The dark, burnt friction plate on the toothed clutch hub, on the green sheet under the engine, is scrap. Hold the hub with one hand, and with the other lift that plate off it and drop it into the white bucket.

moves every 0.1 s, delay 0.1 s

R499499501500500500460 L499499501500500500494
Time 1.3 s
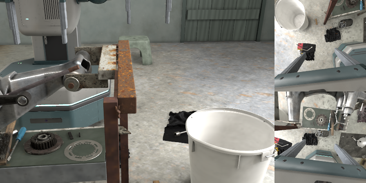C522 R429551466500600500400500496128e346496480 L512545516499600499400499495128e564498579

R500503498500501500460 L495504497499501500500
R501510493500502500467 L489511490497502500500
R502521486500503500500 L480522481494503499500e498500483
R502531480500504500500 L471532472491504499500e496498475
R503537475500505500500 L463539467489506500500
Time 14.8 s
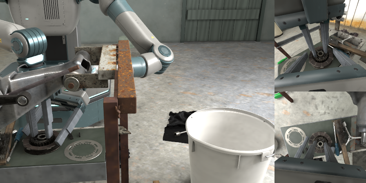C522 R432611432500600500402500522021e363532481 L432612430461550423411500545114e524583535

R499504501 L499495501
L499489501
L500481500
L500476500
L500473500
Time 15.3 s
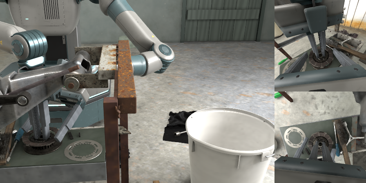C522 R432613432500600500402500522016e363533481 L432608430461550423411500545114e524582534

L499475500
L500482500
hold
hold
hold
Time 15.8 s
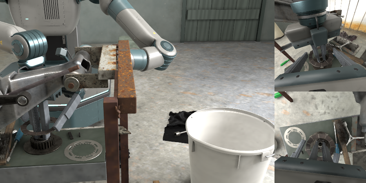C522 R432613432500600500402500522016e363533481 L432601430461550423411500545114e526578532

R500487501
R500473501e500483497 L500499500
R500455500e497473496
R499446500e496468496 L501499502
R495443503 L505500511501499499500
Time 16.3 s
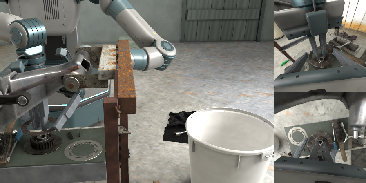C522 R432603432500600499402500522016e362528481 L432600430461550423411500545114e526578532

R491444505501500500540 L510501523503498498500
R485451508501500500540 L517502539506496497500
R482459510500500500540 L524504552510494496500
R481470511500500500529 L531504559513492495500
R484479510 L535504560515490494500
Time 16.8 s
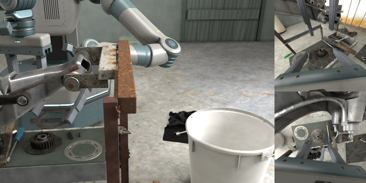C522 R427582435500600499402500522081e355515479 L439602444467557425409500540114e531577537

R490488506 L540503558515489494500e521486519
R495494503 L544502556516488494500e522484519
R498498501 L549500552516487495500
L554498547516486496500
L559496540515485497500
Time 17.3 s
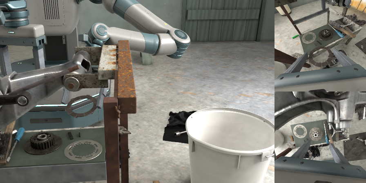C522 R424578437500600500402500522084e349513478 L458603468484575435403500524114e542570546

L562494533514485498500
L565492524512485499500
L567491517511485499500
L568490508509485499500
L568490501507486500500
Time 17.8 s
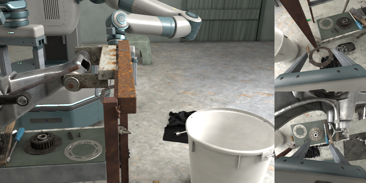C522 R423578437500600500402500522084e349513478 L486600479499586449400500502114e555553559

L568490494505486500500
L567490489504487500500
L565490484503487500500
L564491480502487500500
L564492476501488499500
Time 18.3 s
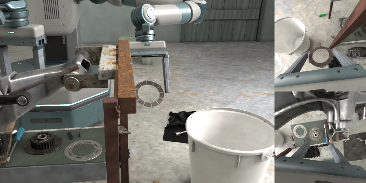C522 R423578437500600500402500522084e349513478 L515596475508590456402499482114e562538570

L563494474501488499500
L562495472500489499500
L560497470500489499500
L559498468499489499500
L558500467499489499500
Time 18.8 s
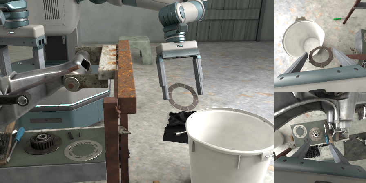C522 R424578437500600500402500522084e349513478 L542595462515590460406500465114e563536569

L558503466500489499500
L556504466500489499500
L550506470500490499500
L542506474500492499500
L531505481500494499500
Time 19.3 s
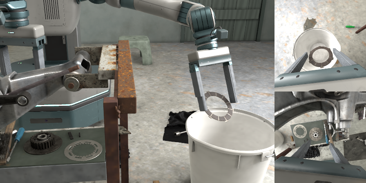C522 R424578437500600500402500522084e349513478 L566597448520591463413499451114e559542558

L521504486500495499500
L512502492
hold
hold
hold
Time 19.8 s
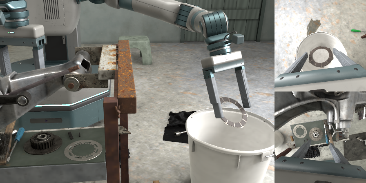C522 R423578437500600500402500522084e349513478 L574599443523591464416500446114e556544552

L499499500500500500515
hold
hold
hold
L499496501
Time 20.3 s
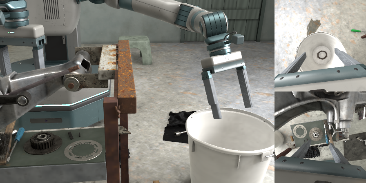C522 R423578437500600500402500522084e349513478 L574599443523591464416500446128e556544551

L496487505
L494475509
L490460515
L488451519
L488451519
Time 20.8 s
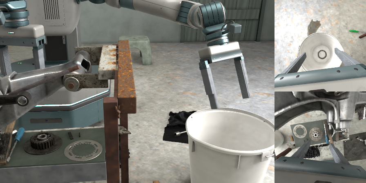C522 R424578437500600500402500522084e349513478 L572590447523590464416500446128e557541554

L490460516
L494475510
hold
hold
L499498501
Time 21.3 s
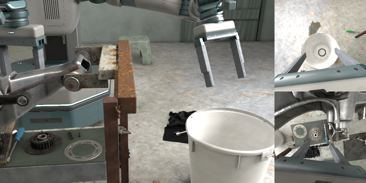C522 R423578437500600500402500522084e349513478 L569577452523591464416500446128e560535558

hold
hold
hold
hold
hold
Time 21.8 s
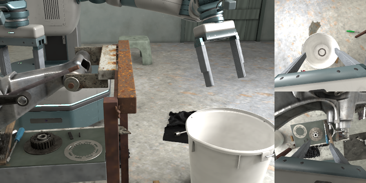C522 R424578437500600500402500522084e349513478 L569577452523591464416500446128e560535558

hold
hold
hold
hold
hold
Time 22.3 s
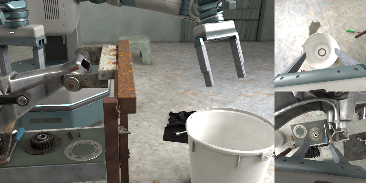C522 R424578437500600500402500522084e349513478 L569577452523591464416500446128e560535558

hold
hold
hold
hold
hold
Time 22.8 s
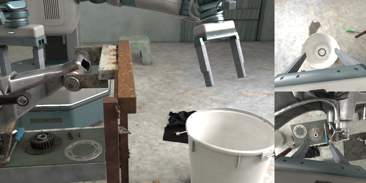C522 R424578437500600500402500522084e349513478 L569577452523591464416500446128e560535558

done
